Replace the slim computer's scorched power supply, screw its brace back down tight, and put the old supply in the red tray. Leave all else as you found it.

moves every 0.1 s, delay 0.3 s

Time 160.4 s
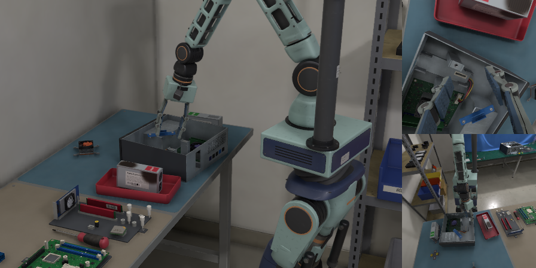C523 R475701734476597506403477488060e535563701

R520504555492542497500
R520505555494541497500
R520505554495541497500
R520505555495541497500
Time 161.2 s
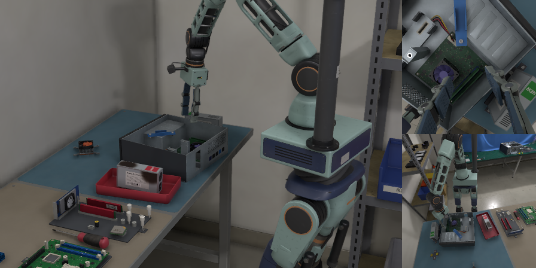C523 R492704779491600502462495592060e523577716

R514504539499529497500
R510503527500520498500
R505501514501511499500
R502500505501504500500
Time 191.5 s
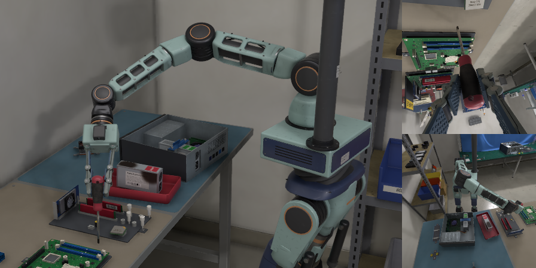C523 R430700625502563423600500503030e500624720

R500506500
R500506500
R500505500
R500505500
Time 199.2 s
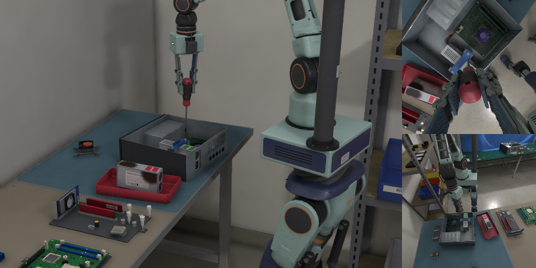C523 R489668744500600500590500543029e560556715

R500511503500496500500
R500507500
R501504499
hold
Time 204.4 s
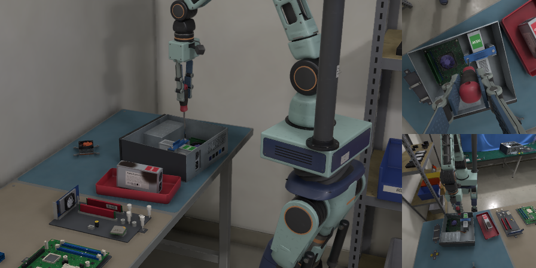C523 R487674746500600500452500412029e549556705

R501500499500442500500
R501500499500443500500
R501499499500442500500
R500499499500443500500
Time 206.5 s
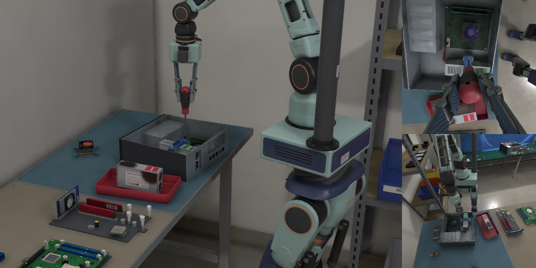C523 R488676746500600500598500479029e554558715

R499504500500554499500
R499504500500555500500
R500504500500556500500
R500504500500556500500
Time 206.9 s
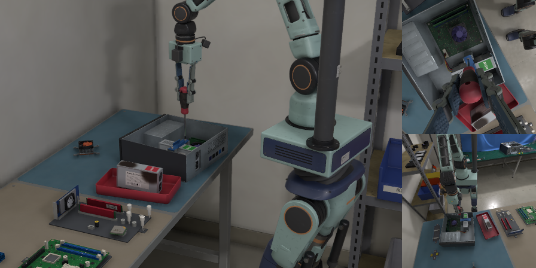C523 R487676746500600500570500429029e552557713

R499504501500555499500
R499504501500556499500
R500504501500555500500
R501504501500555500500
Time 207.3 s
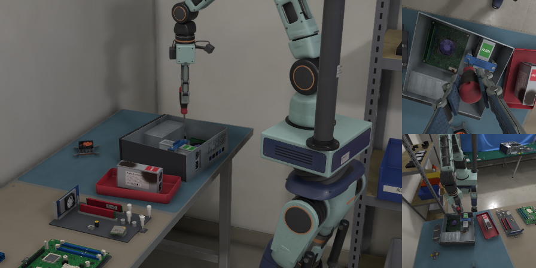C523 R487676746499600500496500400029e550557709

R500504501500556499500
R500504501500555499500
R501504501500556499500
R501504501500557500500
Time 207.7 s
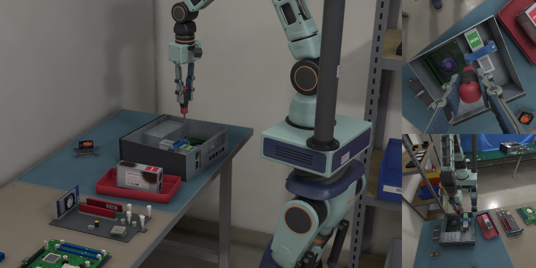C523 R487676747499600500424499435029e547557706

R501504501500555499500
R501504501500555499500
R501504500500556499500
R502504500500556499500
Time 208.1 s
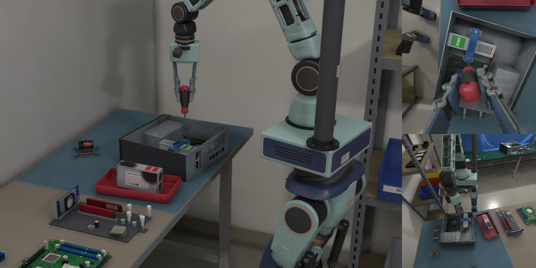C523 R487676747499600500401499511029e545557702

R502504500500555499500
R502504500500556499500
R501504500500556499500
R501504499500556499500
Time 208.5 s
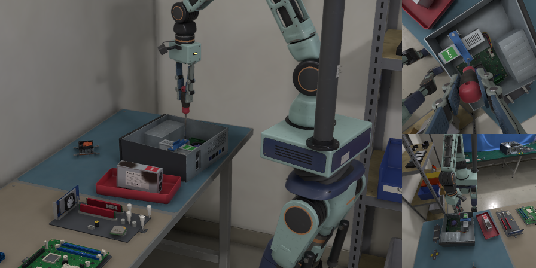C523 R487676747499600500440500580029e542558699

R501503499500551499500
R501499500
R500495500501498499500
R500494500501470499500
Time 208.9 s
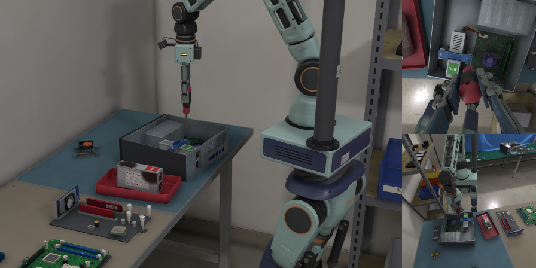C523 R488676747499600500518500598029e540558695

R499497500500452500500
R498499500500444500500
R498500500500443500500
R499499498500444500500
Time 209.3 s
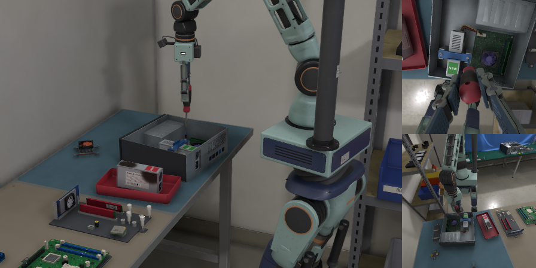C523 R488674747501600501502499600029e540558694

R499499499500443500500
R499499499499443500500
R498500499499444500500
R499500498500443500500
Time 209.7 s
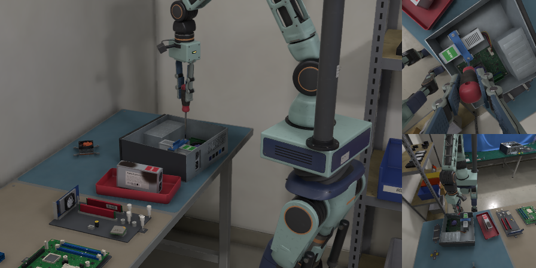C523 R487674747500600500426500567029e543557698

R499499498500443500500
R500499498500443500500
R500500499500443500500
R500500498500442500500
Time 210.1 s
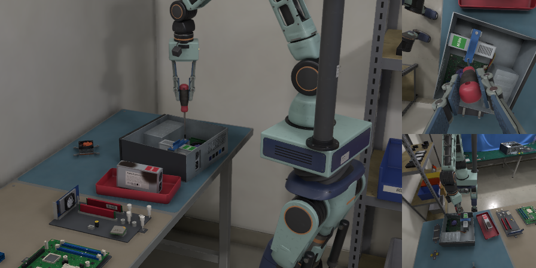C523 R487674746500600500401500488029e545557701

R500499498500442500500
R500499498500443500500
R500500499500443500500
R501500499500443500500
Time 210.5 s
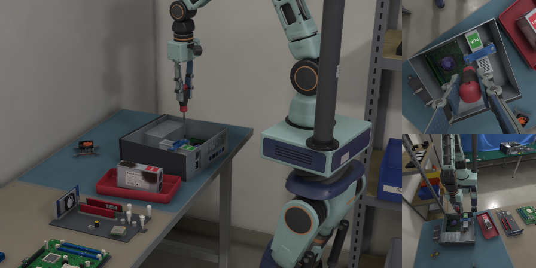C523 R486674745500600500444500417029e547557704

R501500499500443500500
R501499499500442500500
R500499499500443500500
R500500500500443500500
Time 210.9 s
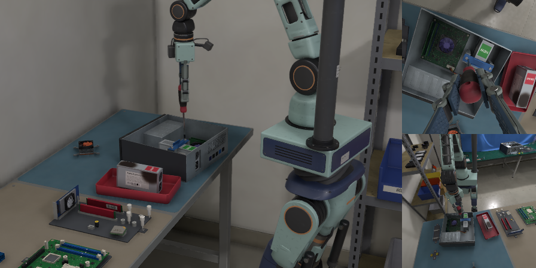C523 R487674745500600500525500403029e550557707

R500500500500447501500
R500499500500466501500
R501499500500487500500
hold
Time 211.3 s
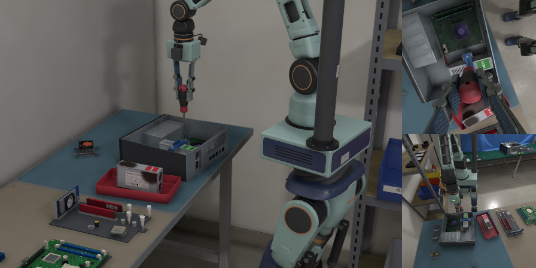C523 R487674745500600500589500455029e552557711

hold
R502502503500502500500
R503503506500503500500
R502504505500503500500
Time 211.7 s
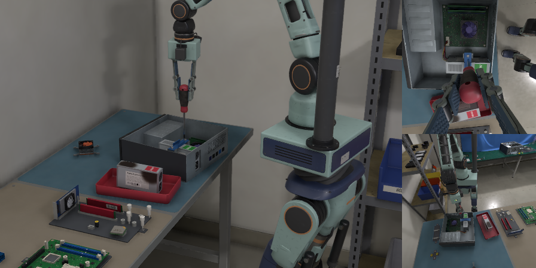C523 R487674745500600500597500474029e553557712

R501505502
R500506500500501500500
R500506500500504500500
R500504500500521500500
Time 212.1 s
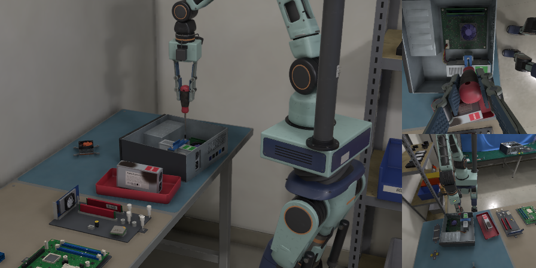C523 R488675746500600500595500470029e553557713

R500504499500539500500
R499504499500549499500
R499504500500552499500
R499504500500555500500
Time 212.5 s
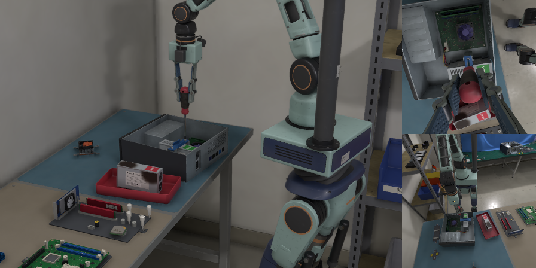C523 R488676746500600500587500451029e552558713

R500504500500555500500
R500504500500554500500
R499504501500554499500
R499504501500555499500
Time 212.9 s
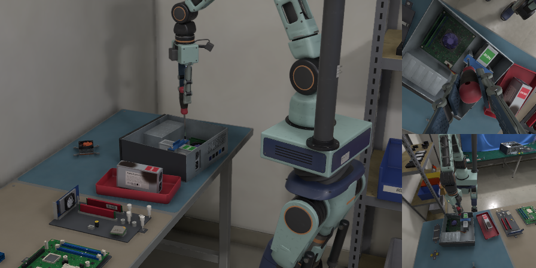C523 R487676746500600500527500404029e550557709

R500504501500556500500
R501504501500554500500
R500504501500555500500
R500504501500556499500
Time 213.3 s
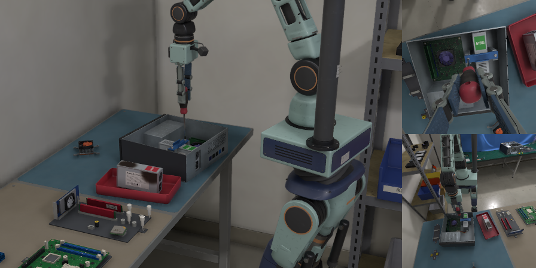C523 R487676746500600500450500413029e547557706

R500504501500555499500
R501504501500555500500
R501504501500555500500
R501504500500555499500
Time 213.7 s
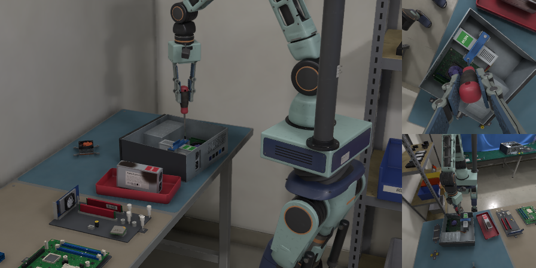C523 R487676747500600500403500476029e545557703

R501504500500555499500
R501504500500555499500
R501504500500555500500
R501504500500555499500
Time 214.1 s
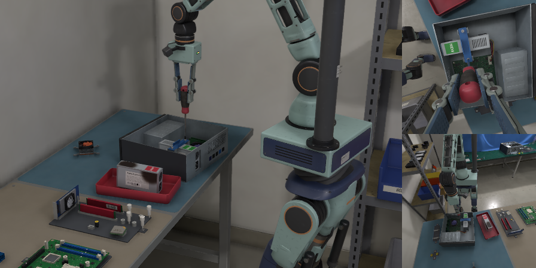C523 R487676747500600500416500554029e542558699

R501504500500555499500
R501504500500555500500
R501503499500551500500
R500499499501526499500
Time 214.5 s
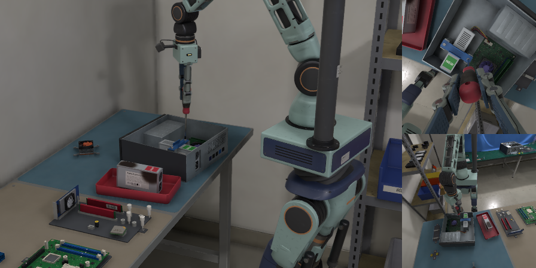C523 R487676747500600500481500598029e540558696

R500495500501498499500
R500494500500470500500
R499497500499452500500
R499499500500444500500
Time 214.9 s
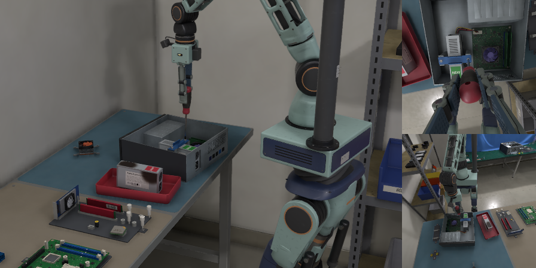C523 R487676747500600500533500594029e537559692

R498499500500444500500
R499499499500443500500
R499500499500443500500
R499500499500443500500
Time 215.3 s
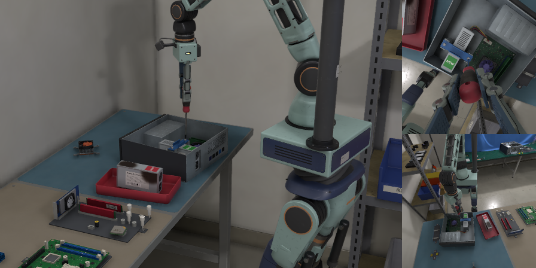C523 R487675747500600500464500593029e540558695

R499499498500443500500
R499499498500443500500
R499499499500443500500
R499500499499443500500
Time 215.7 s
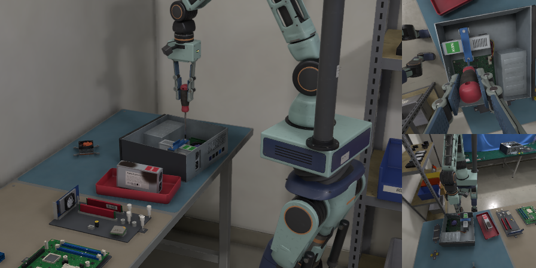C523 R487674746500600500406500534029e543557698

R499500498500443500500
R500500498500443500500
R500499498500442500500
R500499499500443500500
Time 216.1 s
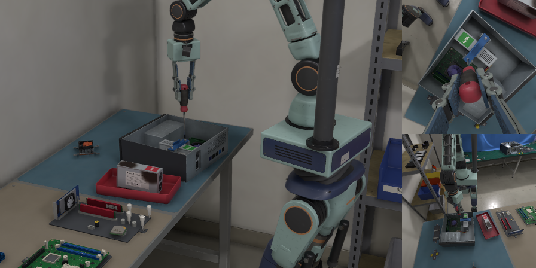C523 R486674746500600500412500452029e546557702

R500500499500442500500
R501500499500442500500
R501500499500443500500
R501499499500443500500
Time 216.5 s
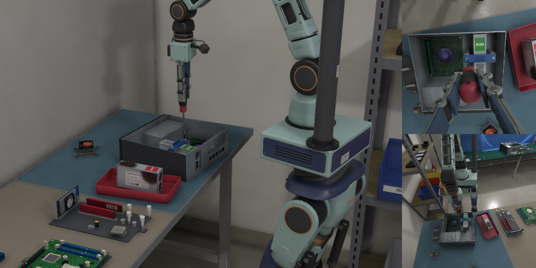C523 R486674745500600500479500402029e548557705

R500499499500442500500
R500500500500443500500
R500500500501447500500
R500499500500466501500
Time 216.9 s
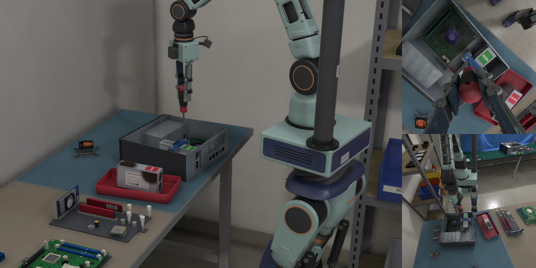C523 R487674745500600500561500421029e550557708

R500499499500488501500
R500500500500498500500
hold
hold
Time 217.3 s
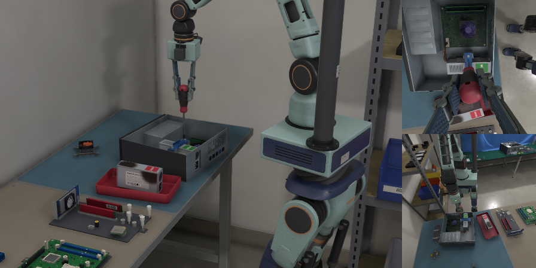C523 R487674745500600500595500470029e552557711

R503501503500502500500
R505503505500503500500
R504504504500503500500
R501505501500502500500
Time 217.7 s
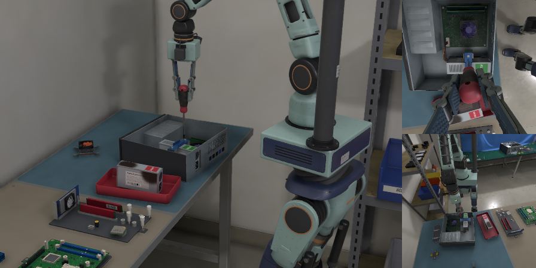C523 R487674745500600500596500471029e552557711

R500505500
R500506500500504500500
R500504500500521500500
R500504500500538499500
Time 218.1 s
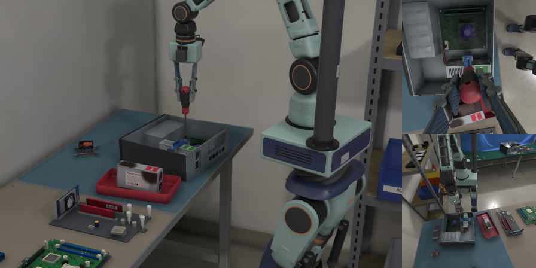C523 R488676746500600500594500467029e552557712

R499504500499549499500
R500504500500554499500
R500504500500555499500
R500504500500555499500
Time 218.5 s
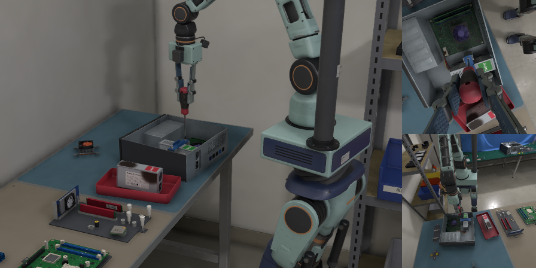C523 R488676746500600500576500435029e551557711

R500504501500554499500
R500504501500555499500
R501504501500554499500
R501504501500554499500
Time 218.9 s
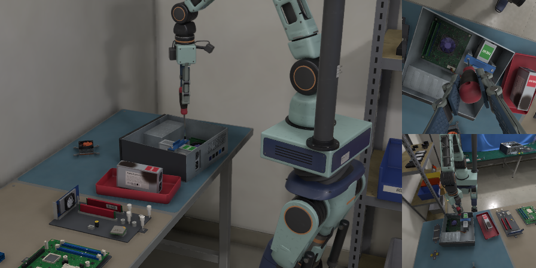C523 R487676746500600500505500400029e549557708

R501504501500555499500
R501504501500554499500
R501504500500555499500
R501504500500555499500
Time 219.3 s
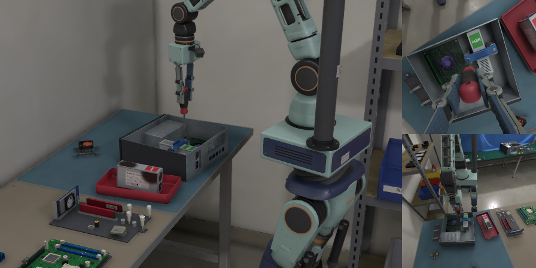C523 R487676747499600500431499427029e546557704

R502504500500554499500
R502504501500554499500
R502504501500555499500
R502504500500554499500
